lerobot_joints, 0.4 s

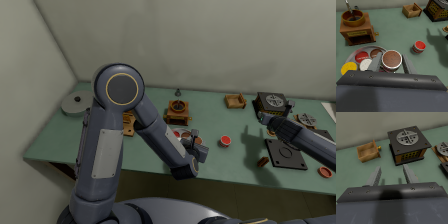R joints 72 53 68 107 46 -37 75, 587 -412 129, 81 -15 -57, -18 -98 0, 57. L joints -32 51 19 129 49 -61 142, 411 -74 116, 78 -25 -57, -30 -95 0, 51. Torso joints 509. Base. Head 7 49. Camera 49 8 720, 64 8 -76, 12 -99 0
{"right_j1.pos": 72.0, "right_j2.pos": 53.4, "right_j3.pos": 68.1, "right_j4.pos": 106.9, "right_j5.pos": 45.6, "right_j6.pos": -36.6, "right_j7.pos": 75.0, "right_grip.pos": 52, "left_j1.pos": -31.6, "left_j2.pos": 51.1, "left_j3.pos": 19.0, "left_j4.pos": 129.0, "left_j5.pos": 48.7, "left_j6.pos": -60.8, "left_j7.pos": 141.5, "left_grip.pos": 46, "t1.pos": 509.3, "forward.pos": 0.0, "left.pos": 0.0, "turn_left.pos": 0.0, "pan.pos": 7.1, "tilt.pos": 49.4}

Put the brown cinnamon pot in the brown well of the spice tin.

{"right_j1.pos": 72.0, "right_j2.pos": 53.5, "right_j3.pos": 68.1, "right_j4.pos": 106.9, "right_j5.pos": 45.6, "right_j6.pos": -36.7, "right_j7.pos": 75.0, "right_grip.pos": 52, "left_j1.pos": -31.0, "left_j2.pos": 52.1, "left_j3.pos": 17.7, "left_j4.pos": 130.0, "left_j5.pos": 55.2, "left_j6.pos": -67.4, "left_j7.pos": 146.8, "left_grip.pos": 41, "t1.pos": 509.3, "forward.pos": -0.1, "left.pos": 0.1, "turn_left.pos": 0.0, "pan.pos": 7.1, "tilt.pos": 49.4}
